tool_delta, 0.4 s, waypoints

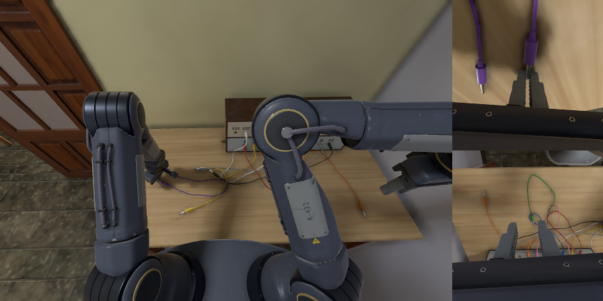R 393 390 190, -1 100 10, -99 0 -10, 29. L -319 752 417, -23 97 12, -46 0 -89, 5. Base. Head 0 52. Camera 773, 0 79 61, 100 0 0

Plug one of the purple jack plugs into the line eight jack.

R500500500 L469500386500501500523 B500500500
